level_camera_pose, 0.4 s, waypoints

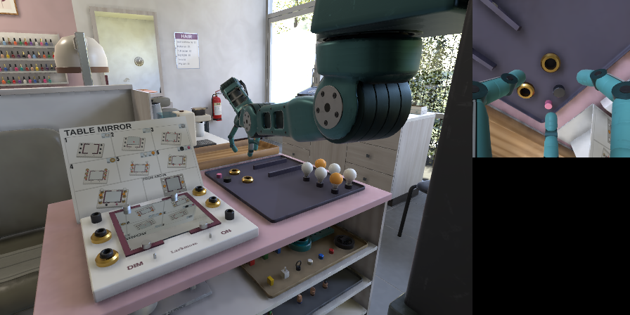R 36 289 1006, 0 100 0, -74 0 -67, 75, tips 0 -46 152, 40 23 153, -40 23 153. Base. Camera 427, -1 30 95, 100 2 0
R509572502500600500426500433075t500500500i500500500m500500500 B500500500

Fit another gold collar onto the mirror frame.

R509589502500600500426500433075
